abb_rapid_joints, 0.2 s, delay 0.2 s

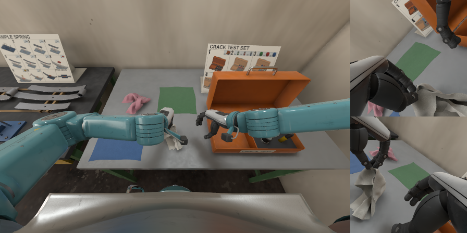R joints 100 56 -122 139 28 -45 95, 367 -115 969, -8 30 -95, 94 34 3, 50, tips 15 15 124, 21 79 125, 4 79 125. L joints 62 23 -82 130 19 -103 82, 385 27 969, 9 -1 -100, -99 14 -9, 0, tips 16 -43 123, 20 -58 125, 4 -55 124. Torso joints 353. Base. Head 0 54. Camera 126 0 1399, 58 0 -81, 0 -100 0
T_ROB_R: MoveAbsJ [99.6,56.1,-121.9,138.6,28.2,-45.0,95.3], vmax, fine, tool0;
T_ROB_R: g_MoveTo 49.6;
T_ROB_R: Set_thumb [15.2,14.5,124.2];
T_ROB_R: Set_index [21.0,79.2,125.4];
T_ROB_R: Set_middle [4.4,79.1,125.0];
T_ROB_L: MoveAbsJ [61.8,23.1,-82.2,130.3,18.8,-102.7,82.4], vmax, fine, tool0;
T_ROB_L: g_MoveTo 0.0;
T_ROB_L: Set_thumb [16.2,-43.0,122.5];
T_ROB_L: Set_index [20.3,-57.6,125.1];
T_ROB_L: Set_middle [3.5,-55.2,124.2];
Set_torso [353.2];
Set_base [0.0,0.0,0.0];
Set_head [0.1,54.3];

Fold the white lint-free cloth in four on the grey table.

T_ROB_R: MoveAbsJ [95.2,63.0,-120.0,136.0,24.9,-30.6,96.7], vmax, fine, tool0;
T_ROB_R: g_MoveTo 49.9;
T_ROB_R: Set_thumb [15.3,14.3,124.2];
T_ROB_R: Set_index [21.0,79.4,125.3];
T_ROB_L: MoveAbsJ [67.5,24.1,-76.6,135.6,24.0,-106.6,80.4], vmax, fine, tool0;
T_ROB_L: g_MoveTo 0.6;
T_ROB_L: Set_thumb [18.2,-63.0,113.5];
T_ROB_L: Set_index [20.3,-40.6,118.1];
T_ROB_L: Set_middle [4.1,-48.7,121.2];
